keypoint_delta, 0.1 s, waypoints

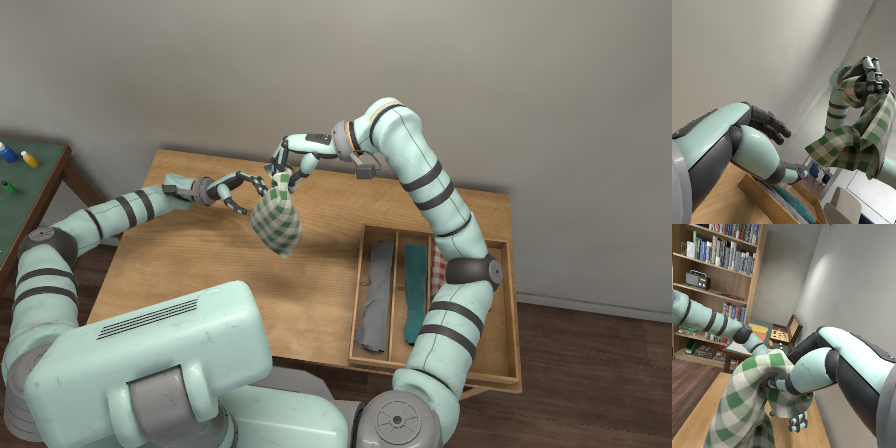R -71 607 400, -51 77 -38, -84 -35 42, 0, tips 13 30 106, 18 42 105, 4 42 106. L -150 786 468, 69 -13 -71, -66 30 -69, 40, tips 13 -13 105, 18 -65 105, 3 -66 105. Base. Camera 985, 3 88 47, 100 -3 0

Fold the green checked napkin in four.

R492498493507501492506501490t503534483i496478488m500488493 L521491505485502492484501479t500500500i500500500m500500500 B500501500
